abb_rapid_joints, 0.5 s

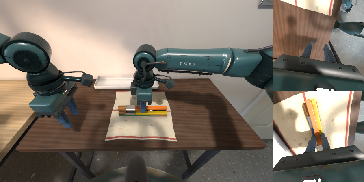R joints 96 20 -93 100 -85 88 -9, 417 -26 41, -1 0 -100, -100 1 1, 20. L joints -36 131 46 131 115 -71 -27, 328 204 94, 0 0 -100, -100 2 0, 38. Torso joints 255. Base. Head 0 41. Camera 114 0 391, 75 0 -66, 0 -100 0
T_ROB_R: MoveAbsJ [95.7,20.1,-93.2,100.4,-84.7,88.1,-9.4], vmax, fine, tool0;
T_ROB_R: g_MoveTo 19.6;
T_ROB_L: MoveAbsJ [-36.5,130.9,45.8,131.4,115.4,-70.7,-26.7], vmax, fine, tool0;
T_ROB_L: g_MoveTo 38.2;
Set_torso [254.7];
Set_base [0.0,0.0,0.0];
Set_head [0.0,41.1];

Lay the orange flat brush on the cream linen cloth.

T_ROB_R: MoveAbsJ [95.1,20.1,-93.6,100.5,-85.3,87.5,-9.3], vmax, fine, tool0;
T_ROB_R: g_MoveTo 34.6;
Set_base [0.1,0.1,0.0];
Set_head [0.1,41.0];
